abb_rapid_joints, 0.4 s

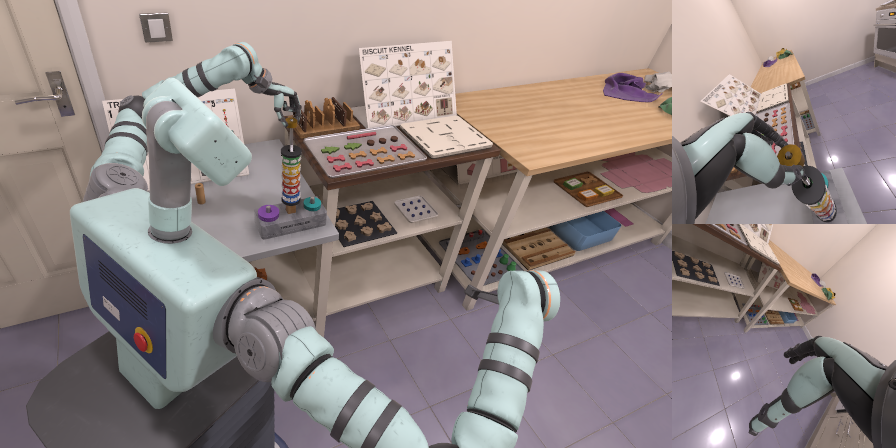R joints -10 83 41 109 110 -89 39, 430 -499 268, 0 0 -100, 100 0 0, 81, tips 13 -10 103, 18 89 104, 3 90 105. L joints 80 70 -35 98 112 -89 71, 579 205 367, -2 -37 -93, -99 14 -3, 17, tips 13 -19 104, 12 -59 105, 5 -38 52. Torso joints 189. Base. Camera -212 -526 942, 62 43 -65, 62 -78 8
T_ROB_R: MoveAbsJ [-9.9,83.5,41.4,108.7,109.9,-89.4,38.8], vmax, fine, tool0;
T_ROB_R: g_MoveTo 80.6;
T_ROB_R: Set_thumb [12.6,-10.4,103.3];
T_ROB_R: Set_index [17.8,89.0,104.3];
T_ROB_R: Set_middle [3.4,89.6,105.3];
T_ROB_L: MoveAbsJ [80.1,70.5,-34.8,97.9,112.1,-89.4,71.1], vmax, fine, tool0;
T_ROB_L: g_MoveTo 17.0;
T_ROB_L: Set_thumb [13.5,-19.0,104.2];
T_ROB_L: Set_index [12.1,-58.9,104.8];
T_ROB_L: Set_middle [5.4,-38.3,52.4];
Set_torso [189.0];
Set_base [0.0,0.0,0.0];

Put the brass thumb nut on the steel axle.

T_ROB_R: Set_thumb [12.6,-10.3,103.3];
T_ROB_L: MoveAbsJ [71.3,70.3,-34.4,102.3,104.7,-81.9,69.1], vmax, fine, tool0;
T_ROB_L: g_MoveTo 1.8;
T_ROB_L: Set_thumb [13.9,-25.6,103.0];
T_ROB_L: Set_index [13.7,-51.7,103.3];
T_ROB_L: Set_middle [5.4,-38.3,52.3];
Set_base [-0.1,0.0,0.0];
